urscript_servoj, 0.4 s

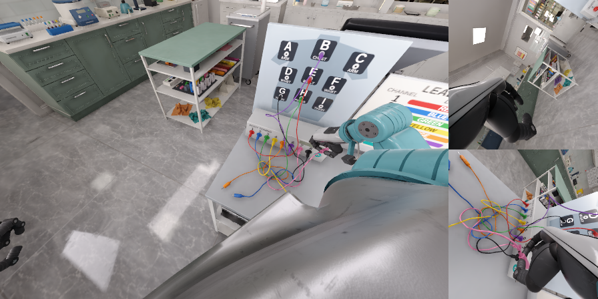R joints -43 31 61 142 49 -89 -13, 191 -514 169, -23 -32 -92, 97 -5 -23, 1, tips 18 35 106, 19 58 107, 7 45 62. L joints -9 21 29 128 63 -61 -45, 429 338 182, 55 -6 -83, -71 50 -50, 13, tips 18 -27 107, 17 -67 108, 7 -43 74. Torso joints 349. Base. Head -33 52. Camera 117 -41 598, 51 -34 -79, -55 -84 0
servoj([-0.7485, 0.5341, 1.0718, 2.4747, 0.8549, -1.5473, -0.2233]) # right
rq_move(252) # right
set_thumb([0.018, 0.035, 0.106]) # right
set_index([0.019, 0.058, 0.107]) # right
set_middle([0.007, 0.045, 0.062]) # right
servoj([-0.1549, 0.3581, 0.5071, 2.2338, 1.1044, -1.0596, -0.7931]) # left
rq_move(222) # left
set_thumb([0.018, -0.027, 0.107]) # left
set_index([0.017, -0.067, 0.108]) # left
set_middle([0.007, -0.043, 0.074]) # left
set_torso([0.349])
set_base([0.000, 0.000, 0.0000])
set_head([-0.5809, 0.9079])

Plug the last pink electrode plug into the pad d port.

servoj([-0.6004, 1.1054, 1.0487, 2.3230, 1.2244, -1.7973, 0.1546]) # right
rq_move(255) # right
set_thumb([0.020, 0.051, 0.096]) # right
set_index([0.022, 0.041, 0.096]) # right
set_middle([0.007, 0.044, 0.063]) # right
servoj([-0.1554, 0.3576, 0.5068, 2.2310, 1.1058, -1.0583, -0.7958]) # left
set_base([0.000, 0.000, -0.0001])
set_head([-0.5792, 0.9079])
